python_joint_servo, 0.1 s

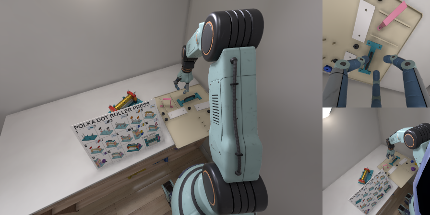R joints 22 35 91 4 48 -14, 495 -203 136, -1 0 -100, 98 -18 -1, 40, tips 0 -27 146, 24 14 147, -24 14 147. Torso joints 290. Base. Head -26 54. Camera 37 178 732, 52 -25 -81, -44 -90 0
arm.servo_j([0.382, 0.613, 1.589, 0.062, 0.837, -0.241])
arm.gripper.move(0.040)
arm.move_thumb(0.000, -0.027, 0.146)
arm.move_index(0.024, 0.014, 0.147)
arm.move_middle(-0.024, 0.014, 0.147)
torso.move(0.290)
base.move(0.000, 0.000, 0.000)
head.move(-0.452, 0.948)

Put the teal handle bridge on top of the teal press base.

arm.servo_j([0.460, 0.687, 1.543, 0.073, 0.813, -0.432])
arm.move_middle(-0.024, 0.014, 0.146)
